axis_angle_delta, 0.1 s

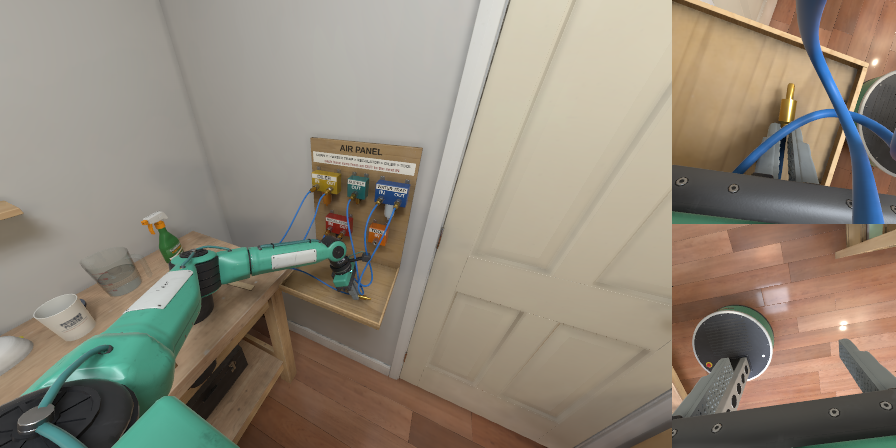R 371 -444 305, 0 0 -100, 0 -100 0, 110. L 664 214 33, 8 -39 -92, -99 -17 -1, 9. Base. Head 26 32. Camera 137 38 668, 77 37 -53, 43 -90 0

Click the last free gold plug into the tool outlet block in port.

right position: -0.1 0.0 0.0; rotation: -0.75 0.64 0.16 0.1
left position: -2.4 3.5 1.5; rotation: -0.06 -0.02 1.00 7.0; gripper: 0.0
base: 0.0 0.0 0.0
